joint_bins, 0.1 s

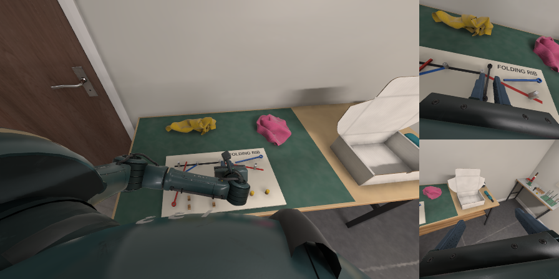R joints 153 11 71 112 85 101 -150, 214 -577 567, 87 -11 -48, 12 -89 43, 110. L joints 35 21 -81 94 -16 -94 -77, 471 124 64, 72 39 -57, 47 -88 0, 20. Torso joints 488. Base. Head 24 48. Camera 101 32 634, 61 27 -75, 41 -91 0

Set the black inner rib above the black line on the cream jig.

128 128 128 128 128 128 128 255 127 127 127 122 127 133 130 45 128 128 128 128 128 128
